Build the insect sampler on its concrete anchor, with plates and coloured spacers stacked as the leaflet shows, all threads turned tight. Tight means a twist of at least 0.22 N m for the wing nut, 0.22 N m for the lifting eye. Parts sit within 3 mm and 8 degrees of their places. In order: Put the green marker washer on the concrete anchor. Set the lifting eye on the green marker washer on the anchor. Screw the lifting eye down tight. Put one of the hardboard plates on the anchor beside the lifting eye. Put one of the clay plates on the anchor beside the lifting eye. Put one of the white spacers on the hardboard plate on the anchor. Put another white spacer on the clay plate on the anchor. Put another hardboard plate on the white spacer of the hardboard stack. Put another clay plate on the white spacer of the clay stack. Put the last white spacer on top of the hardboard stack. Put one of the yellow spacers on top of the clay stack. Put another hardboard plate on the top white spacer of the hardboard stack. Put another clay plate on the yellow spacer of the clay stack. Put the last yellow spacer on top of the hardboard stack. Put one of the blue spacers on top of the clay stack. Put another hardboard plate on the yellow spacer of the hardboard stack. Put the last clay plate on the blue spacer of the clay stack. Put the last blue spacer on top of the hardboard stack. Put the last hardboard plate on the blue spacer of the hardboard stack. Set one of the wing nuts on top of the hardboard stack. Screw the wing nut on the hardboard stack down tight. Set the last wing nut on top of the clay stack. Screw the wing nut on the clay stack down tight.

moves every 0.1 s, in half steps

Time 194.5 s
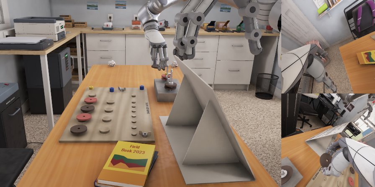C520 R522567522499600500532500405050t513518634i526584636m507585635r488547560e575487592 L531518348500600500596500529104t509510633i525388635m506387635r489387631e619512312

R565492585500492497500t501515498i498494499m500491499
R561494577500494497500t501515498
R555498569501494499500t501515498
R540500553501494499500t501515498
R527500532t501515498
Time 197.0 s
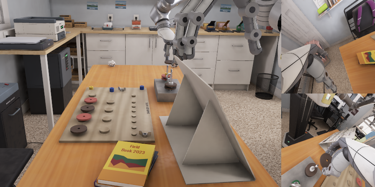C520 R536567542500600500537500407050t513518634i526584635m507585636r488547560e593480599 L531518348500600500596500529104t509510633i525388635m506387635r489387631e619512312

R512518525t500515498
R512524525t500515498
R508524517t500515498
R505522509t500515498
R504518502t500515498
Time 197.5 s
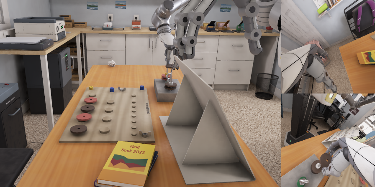C520 R538573546500600500537500407050t513518634i526584635m507585636r488547560e594481599 L531518348500600500596500529104t509510633i525388635m506387635r489387631e619512312

R503516500t500515498
R503512500t500515498
R503508500t500515498
R501504499t500515498
Rt500515498
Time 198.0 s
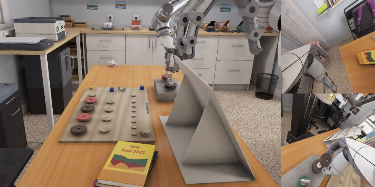C520 R538576546500600500537500407050t513518634i526584635m507585636r488547560e593482599 L531518348500600500596500529104t509510633i525388635m506387635r489387631e619512312

Rt501515498
Rt501515498
Rt501515498
R503504500t501515498
R503512500t501515498
R501526499t501515498i498495500
R501538499t501515498m500491498
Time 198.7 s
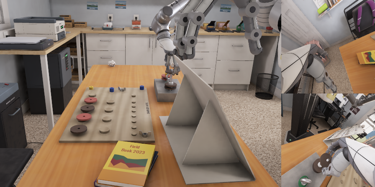C520 R538580546500600500537500407050t513518634i526584636m507585636r488547560e591483599 L531518348500600500596500529104t509510633i525388635m506387635r489387631e619512312

R504548499t501515498
R504554499t501515498i499494499e469518493
R503546500t501515498
R501528499t501515498
R503512500t500508499i500497500m500496499
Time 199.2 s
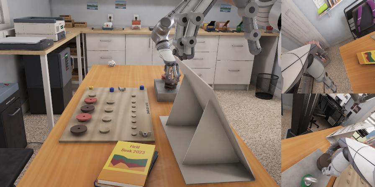C520 R538592546500600500537500407050t513518634i525584635m507585636r488547560e586487598 L531518348500600500596500529104t509510633i525388635m506387635r489387631e619512312

Rt500499500i500500501m500499500
Ri500501500m500501500
hold
R501498499t500500499i500501500m500501500
Rt500499500i500502500m500501500
